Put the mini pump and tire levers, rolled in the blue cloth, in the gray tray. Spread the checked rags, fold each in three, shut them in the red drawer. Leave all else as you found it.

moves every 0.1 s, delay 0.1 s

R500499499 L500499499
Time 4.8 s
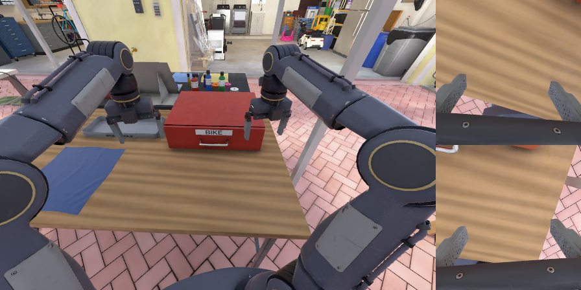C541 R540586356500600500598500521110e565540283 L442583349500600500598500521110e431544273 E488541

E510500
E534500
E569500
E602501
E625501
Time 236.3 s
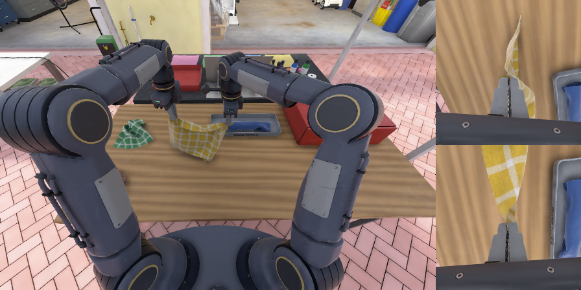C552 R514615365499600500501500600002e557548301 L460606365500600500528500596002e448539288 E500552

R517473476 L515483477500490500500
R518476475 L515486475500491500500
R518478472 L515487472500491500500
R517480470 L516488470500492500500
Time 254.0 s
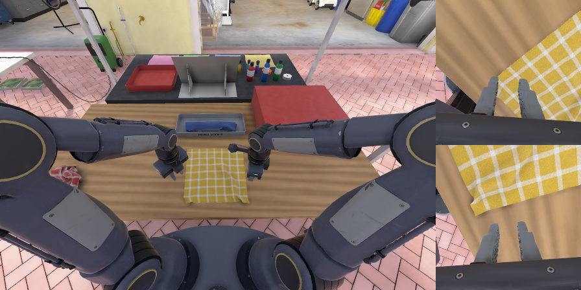C552 R534647325500600500524500597024e573538278 L461647326500600500570500572027e439534273 E500552

R490488531501516500500 L498489532501516499500
R489488531500516500500 L498489532500516500500
R489489531500516500500 L499489533500516500500
R489489531500516500500 L499489533500516500500
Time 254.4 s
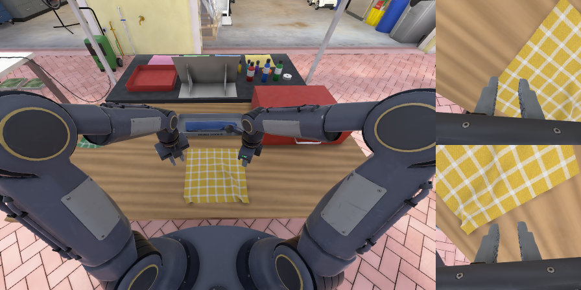C552 R531643337500600500544500590024e568540285 L460643338500600500583500556027e441536280 E500552

R489489531501517500500 L499489533501516500500
R489489532501516500500 L498488533501516500500
R489489531500516500500 L499489532500516500500
R490489531500516500500 L499489532500516500500
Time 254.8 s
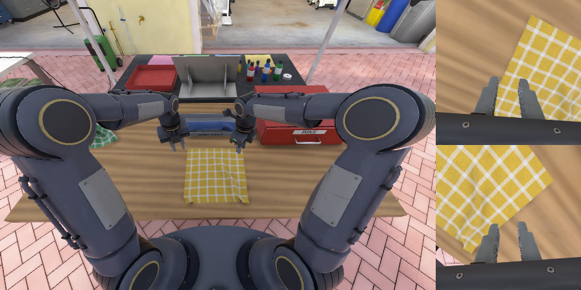C552 R526638352500600500565500576024e563542292 L460638354500600500595500533027e442539287 E500552

R490489531501516500500 L499489532501516500500
R489489530501516500500 L498489532501515500500
R490489529500515500500 L499489531500515500500
R492491524500512500500 L499491525500512500500
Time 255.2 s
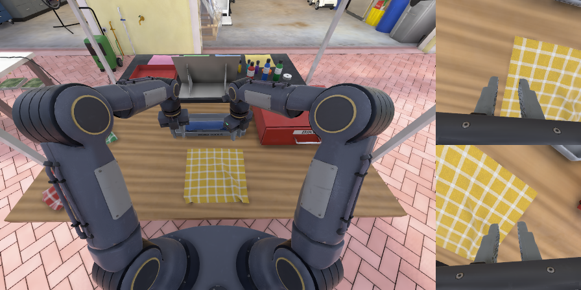C552 R521634365500600500581500558024e557546299 L460634368500600500599500511027e443544296 E500552

R495494516500509500500 L499494517500509500500
R497496507 L500496508
R499498502
L501499499501500500500
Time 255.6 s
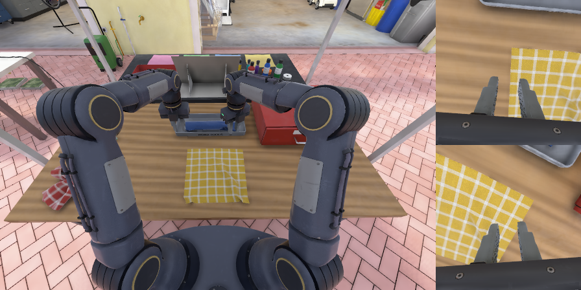C552 R519632371501600499587500549024e553550304 L459632374500600499600500500027e444547301 E500552

hold
hold
L500500499
B500504500
B500511500
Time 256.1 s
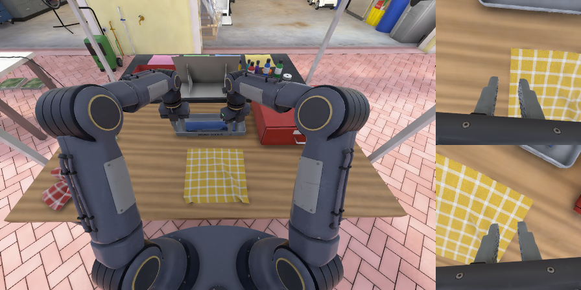C552 R519632371501600500587500550024e553550304 L460632374500600500600500499027e444547301 E500552

B500519500
B500527500
B500534500
B500542500
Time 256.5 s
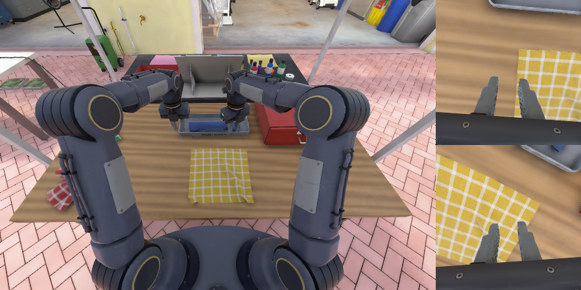C552 R519632371500600500587500550024e551550304 L459632374500600500600500500027e442547301 E500552

B500548500
B499555499
B499558499
B500564500
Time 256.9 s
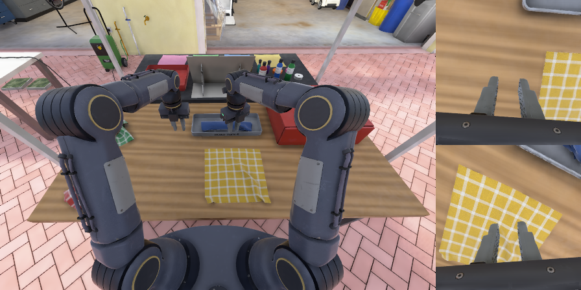C552 R519632371500600500587500550024e553550304 L459632374500600500600500500027e444547301 E500552

B500568500
B500572500
B499573500
B500575500
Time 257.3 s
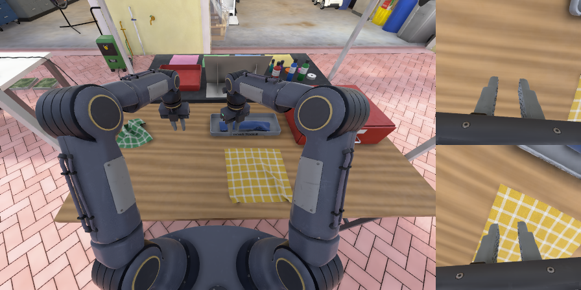C552 R519632371501600500587500550024e553550304 L460632374500600500600500500027e444547301 E500552

B500575500
B500576500
B499575500
B499573500
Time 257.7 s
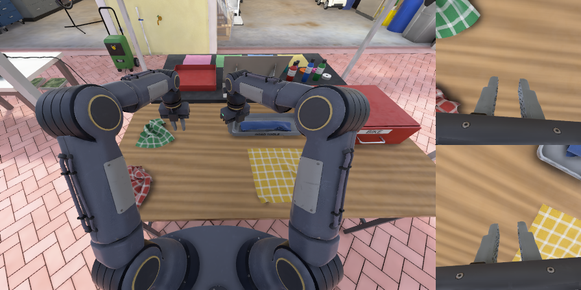C552 R519632371501600500587500550024e553550304 L460632374500600500600500500027e444547301 E500552

B499570500
B500567500
B500562499
L500499499 B500555500
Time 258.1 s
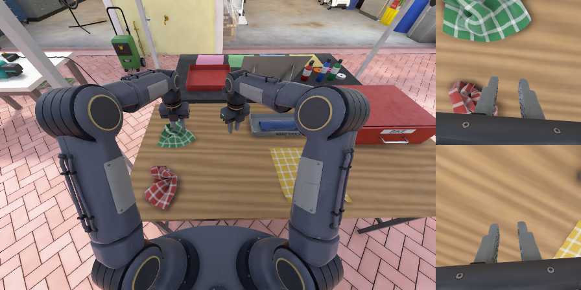C552 R519632371501600500587500550024e553550304 L460632374501600500600499500027e444547301 E500552

B500549500
B500543500
B500537499
B500530500
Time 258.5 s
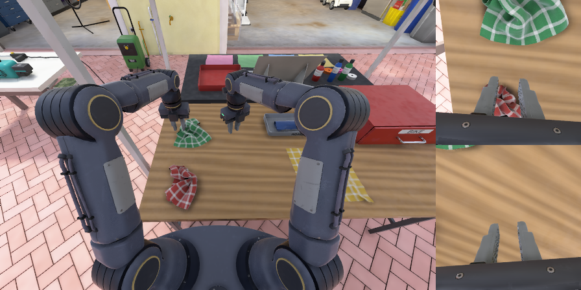C552 R519632371501600500587500550024e553550304 L460632374501600500600499500027e444547301 E500552

B500521500
B500514500
hold
hold
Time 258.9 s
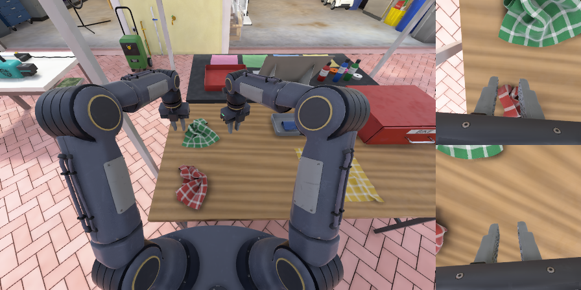C552 R520632371501600500587500550024e553550304 L460632374501600500600499500027e444547301 E500552

hold
hold
hold
R502500495500498500500 L499503503500496500500
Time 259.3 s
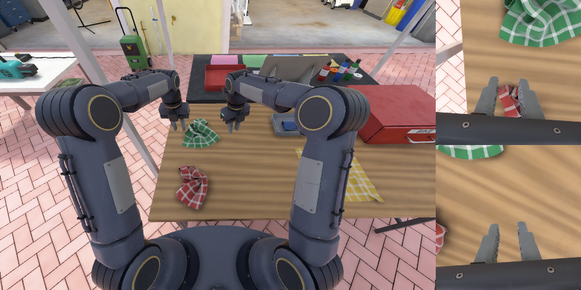C552 R519632371500600500587500550024e553550304 L459632374500600500600500500027e444547301 E500552

R506501491500495500500 L499508507500492500500
R511503487500492500500 L498515512500488500500
R514504484500490500500 L497518514500486500500
R518504481500489500500 L496522514500484500500
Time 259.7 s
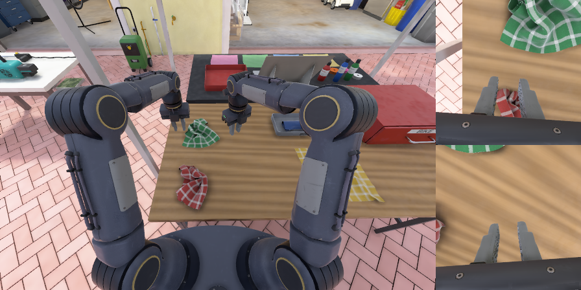C552 R521632368501600500584500555024e555548302 L459635377501600500600499509027e445549304 E500552

R521504480500489501500 L497523512500483500500
R523505480500489501500 L498524511501484501500
R525505480500489500500 L498525509501484501497
R527505479500488500500 L499527508501484500500
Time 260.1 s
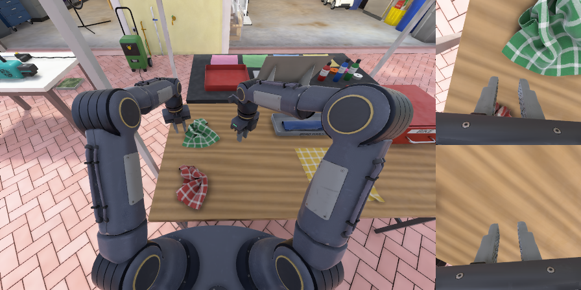C552 R529634361500600500574500567024e562545296 L458645382500600500595500532027e448555311 E500552

R528505478500488500500 L499528506500486500500
R532506477500487500500 L500531505500492500500
R535507477500486500500 L500532504500497500500
R530506481500488500500 L500526502
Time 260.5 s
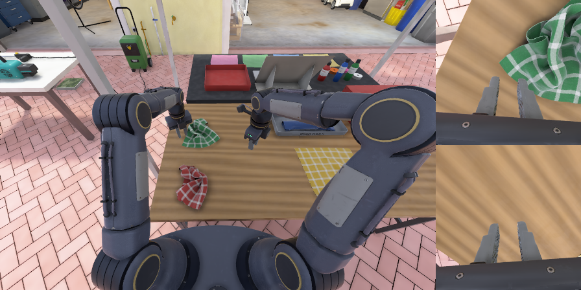C552 R541637352500600500561500579024e570542288 L457657386500600500587500549024e450561316 E500552

R522504486500492500500 L500519500
R511501493500496500500 L500509500
R504499497
hold
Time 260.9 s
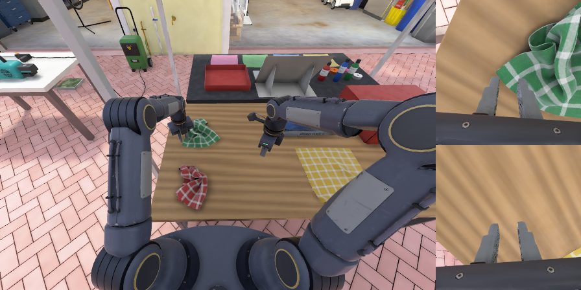C552 R551639346499600500551500586024e575541283 L457665386500600500587500549024e450566320 E500552

hold
L500507499
L500515499
L500520498
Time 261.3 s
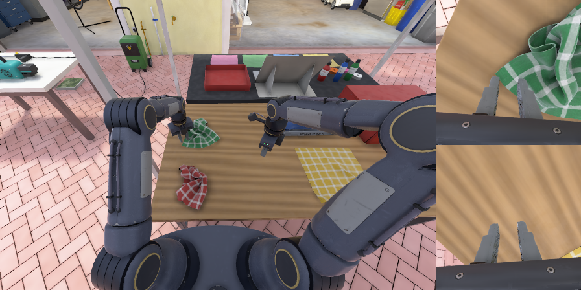C552 R551639346499600500550500586024e575541283 L457667387500600500587500549024e450566320 E500552

L500517499
L500511499501500500500
hold
hold
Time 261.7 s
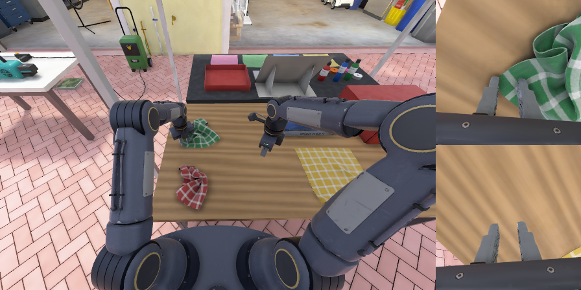C552 R551639346500600500550500586024e575541283 L457674386500600500587500549024e451570322 E500552

hold
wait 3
L500499500
hold
hold
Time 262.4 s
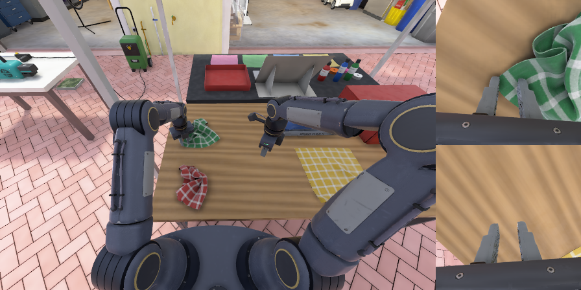C552 R551639346499600500550500586024e575541283 L457673387500600500587500549024e451569322 E500552

hold
L500500499
L500501499
L500503499
L500503499
L500504499
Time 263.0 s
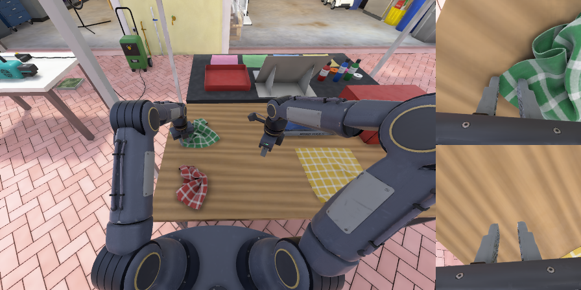C552 R551639346499600500550500586024e575541283 L457674387500600501587500549024e451570323 E500552

hold
R500500500 L500503499500500500494
hold
hold
hold
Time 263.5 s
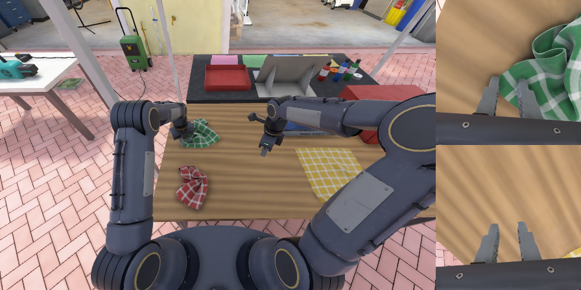C552 R551639347499600500550500586024e575541283 L457674387500600500587500549024e451570323 E500552

L500502499
hold
L499502498500500500495
hold
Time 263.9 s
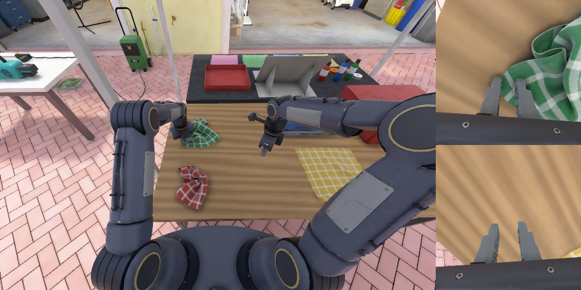C552 R551639347499600500550500586024e575541283 L457674387500600501587500549018e451570323 E500552

L500503498
hold
L500503498500500500496
hold
hold
